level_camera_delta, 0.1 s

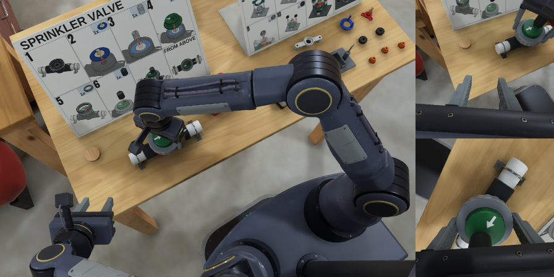R -113 875 306, 0 100 -1, -91 0 41, 85. L -242 785 120, 0 79 61, 100 0 1, 42. Base. Camera 936, 0 94 33, 100 0 0

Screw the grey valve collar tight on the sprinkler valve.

R499501499500509500490 L500500500 B500500500
